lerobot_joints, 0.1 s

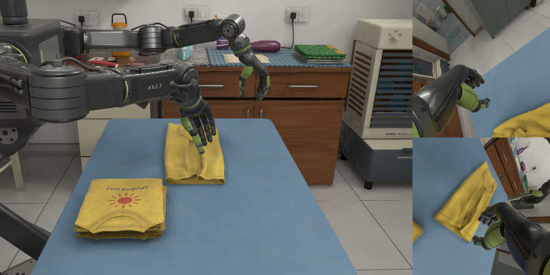R joints 97 52 -99 104 102 -50 -50, 501 -154 98, 33 -9 -94, 0 99 -10, 41, tips 15 19 125, 21 75 125, 4 75 125, -12 74 121, -28 77 109. L joints 87 17 -69 51 61 -81 30, 673 150 144, -18 1 -98, -98 1 18, 40, tips 15 -20 125, 21 -74 125, 4 -74 125, -12 -75 122, -28 -77 110. Torso joints 323. Base. Camera 465 -1140 517, 5 93 -37, 100 -4 2
{"right_j1.pos": 96.6, "right_j2.pos": 51.6, "right_j3.pos": -99.0, "right_j4.pos": 103.6, "right_j5.pos": 102.0, "right_j6.pos": -50.4, "right_j7.pos": -49.6, "right_grip.pos": 42, "right_thumb_x.pos": 14.8, "right_thumb_y.pos": 19.1, "right_thumb_z.pos": 124.5, "right_index_x.pos": 21.0, "right_index_y.pos": 74.7, "right_index_z.pos": 125.5, "right_middle_x.pos": 4.1, "right_middle_y.pos": 74.6, "right_middle_z.pos": 125.5, "right_ring_x.pos": -12.3, "right_ring_y.pos": 74.4, "right_ring_z.pos": 121.5, "right_little_x.pos": -27.6, "right_little_y.pos": 76.6, "right_little_z.pos": 109.3, "left_j1.pos": 87.1, "left_j2.pos": 17.2, "left_j3.pos": -68.5, "left_j4.pos": 50.5, "left_j5.pos": 61.0, "left_j6.pos": -80.9, "left_j7.pos": 29.5, "left_grip.pos": 41, "left_thumb_x.pos": 14.8, "left_thumb_y.pos": -19.5, "left_thumb_z.pos": 124.5, "left_index_x.pos": 21.1, "left_index_y.pos": -74.3, "left_index_z.pos": 125.3, "left_middle_x.pos": 3.8, "left_middle_y.pos": -74.1, "left_middle_z.pos": 125.3, "left_ring_x.pos": -12.4, "left_ring_y.pos": -75.1, "left_ring_z.pos": 121.7, "left_little_x.pos": -27.6, "left_little_y.pos": -76.6, "left_little_z.pos": 109.5, "t1.pos": 322.5, "forward.pos": 0.0, "left.pos": 0.0, "turn_left.pos": 0.0}

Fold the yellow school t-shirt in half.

{"right_j1.pos": 95.6, "right_j2.pos": 52.1, "right_j3.pos": -97.5, "right_j4.pos": 103.7, "right_j5.pos": 108.9, "right_j6.pos": -54.1, "right_j7.pos": -48.0, "right_grip.pos": 42, "right_thumb_x.pos": 14.8, "right_thumb_y.pos": 19.0, "right_thumb_z.pos": 124.5, "right_index_x.pos": 21.0, "right_index_y.pos": 74.8, "right_index_z.pos": 125.5, "right_middle_x.pos": 4.1, "right_middle_y.pos": 74.6, "right_middle_z.pos": 125.4, "right_ring_x.pos": -12.3, "right_ring_y.pos": 74.6, "right_ring_z.pos": 121.5, "right_little_x.pos": -27.5, "right_little_y.pos": 76.8, "right_little_z.pos": 109.3, "left_j1.pos": 87.1, "left_j2.pos": 17.2, "left_j3.pos": -68.5, "left_j4.pos": 50.5, "left_j5.pos": 61.0, "left_j6.pos": -80.9, "left_j7.pos": 29.5, "left_grip.pos": 41, "left_thumb_x.pos": 14.9, "left_thumb_y.pos": -19.3, "left_thumb_z.pos": 124.5, "left_index_x.pos": 21.0, "left_index_y.pos": -74.2, "left_index_z.pos": 125.3, "left_middle_x.pos": 3.9, "left_middle_y.pos": -74.2, "left_middle_z.pos": 125.3, "left_ring_x.pos": -12.4, "left_ring_y.pos": -75.2, "left_ring_z.pos": 121.7, "left_little_x.pos": -27.6, "left_little_y.pos": -76.8, "left_little_z.pos": 109.5, "t1.pos": 322.5, "forward.pos": 0.0, "left.pos": 0.0, "turn_left.pos": 0.0}
